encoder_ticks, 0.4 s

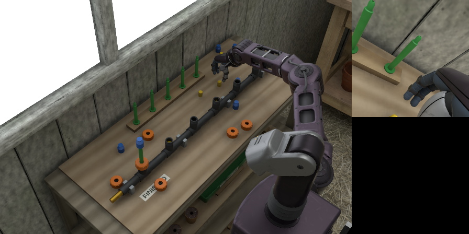R joints 99 63 -119 58 95 -39 17, 575 -513 945, 0 0 -100, 95 -32 0, 37, tips 12 15 104, 20 64 105, 5 64 105, -8 33 56, -18 33 50. Torso joints 662. Base. Camera -64 437 1960, 45 -50 -74, -74 -67 1
3179,2770,693,2711,3123,1609,2236,37,12,15,104,20,64,105,5,64,105,-8,33,56,-18,33,50,662,0,0,2048

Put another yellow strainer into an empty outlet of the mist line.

3163,2766,688,2711,3112,1624,2255,16,12,26,104,20,52,105,5,52,105,-8,33,56,-18,33,50,662,0,0,2048
